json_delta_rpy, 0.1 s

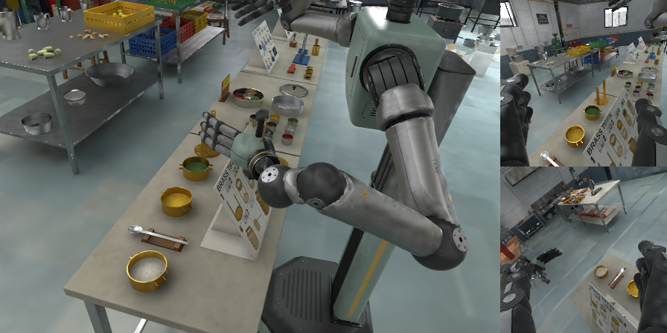R 436 -29 684, 54 79 -30, 68 -61 -41, 126, tips 0 -75 145, 23 74 147, 0 74 147, -23 74 147. L 406 329 499, 49 -87 -7, -86 -47 -18, 126, tips 0 76 145, 23 -74 147, 0 -74 147, -23 -74 147. Base. Camera 302 996 888, 8 -80 -59, -98 -16 9

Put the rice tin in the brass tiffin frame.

{"right": {"position": {"x": -0.1, "y": 0.5, "z": 0.0}}, "left": {"position": {"x": -0.1, "y": 0.4, "z": -0.1}}, "base": {"forward": 14.8, "left": 19.4, "turn_left": 3.1}}
